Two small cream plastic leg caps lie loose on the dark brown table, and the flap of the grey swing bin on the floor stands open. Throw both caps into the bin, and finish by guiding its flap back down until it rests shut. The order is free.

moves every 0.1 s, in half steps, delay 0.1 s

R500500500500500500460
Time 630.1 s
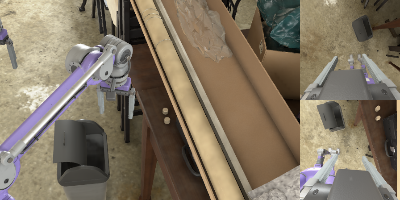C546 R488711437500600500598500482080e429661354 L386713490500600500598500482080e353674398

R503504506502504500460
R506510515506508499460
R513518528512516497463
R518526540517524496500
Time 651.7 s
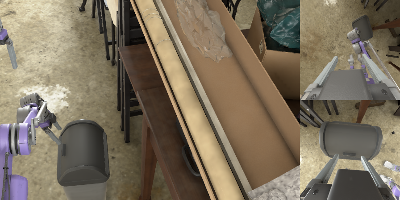C546 R417829508532595505515500401080e414719417 L386713490500600500598500482080e353674398

R498486500
R500496500
hold
R500500500
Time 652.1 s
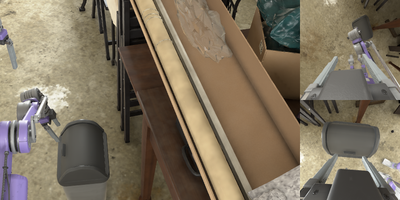C546 R417826508531595505515500401080e414717416 L386713490500600500598500482080e353674398

hold
hold
hold
hold
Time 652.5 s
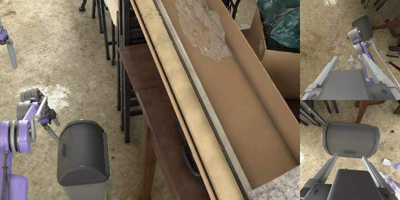C546 R417826508531595505515500401080e414717416 L386713490500600500598500482080e353674398

hold
hold
hold
hold
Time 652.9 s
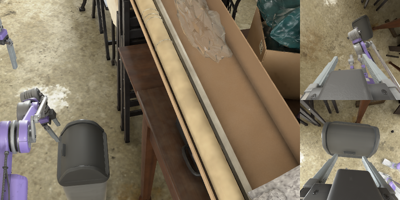C546 R417826508531595505515500401080e414717416 L386713490500600500598500482080e353674398

done
